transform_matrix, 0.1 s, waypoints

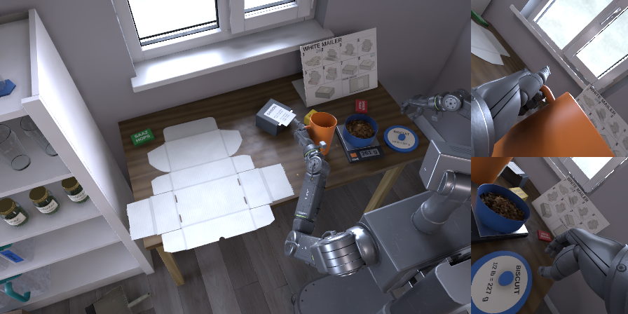R 542 -389 118, 13 5 -99, 90 40 14, 27, tips 13 20 104, 18 59 105, 4 59 106, -11 59 102, -23 61 92. L 632 12 133, 73 -69 0, -69 -73 0, 0, tips 45 -84 65, 19 -38 47, 4 -37 44, -10 -35 40, -24 -36 45. Base. Camera -175 559 1261, 55 -16 -82, -33 -94 -3
right matrix: -0.408 0.904 0.127 0.542 0.913 0.404 0.055 -0.389 -0.002 0.139 -0.990 0.118; gripper: 0.027; thumb: 0.013 0.020 0.104; index: 0.018 0.059 0.105; middle: 0.004 0.059 0.106; ring: -0.011 0.059 0.102; little: -0.023 0.061 0.092
left matrix: 0.001 -0.686 0.727 0.632 0.000 -0.727 -0.686 0.012 1.000 0.001 0.000 0.133; gripper: 0.000; thumb: 0.045 -0.084 0.065; index: 0.019 -0.038 0.047; middle: 0.004 -0.037 0.044; ring: -0.010 -0.035 0.040; little: -0.024 -0.036 0.045
base: 0.000 0.000 0.000

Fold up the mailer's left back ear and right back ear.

right matrix: -0.407 0.905 0.124 0.543 0.913 0.403 0.055 -0.389 0.000 0.136 -0.991 0.118; index: 0.017 0.059 0.105; middle: 0.003 0.059 0.106; ring: -0.011 0.058 0.102; little: -0.023 0.060 0.092
left matrix: -0.005 -0.689 0.725 0.623 -0.007 -0.725 -0.689 0.015 1.000 -0.008 -0.001 0.123; thumb: 0.046 -0.084 0.065; index: 0.019 -0.039 0.048; middle: 0.004 -0.039 0.045; ring: -0.011 -0.037 0.039; little: -0.024 -0.037 0.045
